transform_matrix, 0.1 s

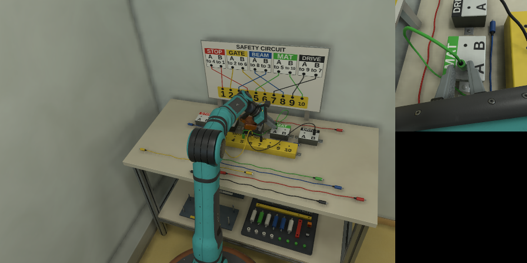R 795 -100 62, 18 -68 -71, -97 -26 1, 21. Base. Camera -440 -353 1150, 66 38 -66, 39 -91 -14
matrix: 0.187 -0.966 0.177 0.795 -0.689 -0.257 -0.678 -0.100 0.700 0.005 -0.714 0.062; gripper: 0.021
base: 0.000 0.000 0.000

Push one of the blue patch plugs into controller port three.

matrix: 0.186 -0.966 0.178 0.793 -0.694 -0.257 -0.672 -0.099 0.696 0.001 -0.718 0.068; gripper: 0.028
